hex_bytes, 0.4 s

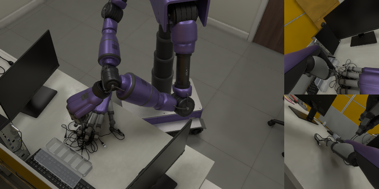R -222 1581 1026, -10 95 -29, -29 -30 -91, 85, tips 120 154 151, 60 256 162, 10 275 170, -41 260 162, -86 214 146. L -304 1343 917, -9 100 -2, 95 9 30, 0, tips 28 -67 219, 30 -87 219, 11 -79 109, -18 -75 98, -39 -73 89. Camera 2286, 1 78 63, 100 -2 0

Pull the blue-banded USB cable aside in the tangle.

8008008008008008007D58008008008008008008008008008007F180E8008008008137FF66E9287FF837FFF800800800800800800800800800800800800800800800
